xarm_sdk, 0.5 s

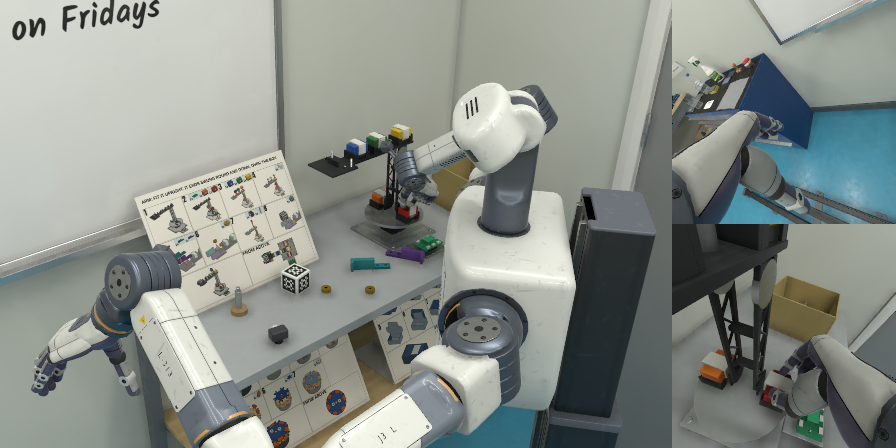R 252 -757 112, 32 -29 -90, -63 -78 3, 11, tips 17 29 124, 15 66 125, 7 45 62, -10 43 56, -22 42 51. L 599 309 332, 0 0 -100, -100 0 0, 96, tips 15 12 123, 21 -106 124, 4 -106 125, -13 -107 122, -28 -104 102. Base. Camera 121 1047 1039, 16 -86 -48, -98 -19 1
right.set_servo_cartesian([251.8, -757.4, 112.4, 178.0, -25.3, -38.0])
right.set_gripper_position(100)
right.move_thumb(17.4, 29.5, 123.8)
right.move_index(15.3, 66.3, 125.2)
right.move_middle(6.9, 45.1, 62.4)
right.move_ring(-10.0, 43.3, 55.5)
right.move_little(-22.1, 42.2, 50.7)
left.set_servo_cartesian([598.7, 309.2, 331.8, -180.0, 0.0, -90.0])
left.set_gripper_position(850)
left.move_thumb(15.1, 12.0, 123.1)
left.move_index(21.1, -105.6, 124.2)
left.move_middle(4.0, -106.2, 125.3)
left.move_ring(-12.5, -106.9, 121.5)
left.move_little(-28.1, -104.4, 102.2)
base.move(0.0, 0.0, 0.0)

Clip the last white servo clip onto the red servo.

right.set_servo_cartesian([254.7, -754.7, 121.9, 178.0, -25.3, -38.0])
right.set_gripper_position(141)
right.move_thumb(17.0, 25.2, 123.7)
right.move_index(15.2, 68.1, 125.2)
right.move_middle(6.9, 44.8, 62.7)
right.move_ring(-10.3, 42.6, 55.6)
right.move_little(-21.7, 42.2, 50.8)
left.set_servo_cartesian([598.8, 309.1, 331.7, -180.0, 0.0, -90.0])
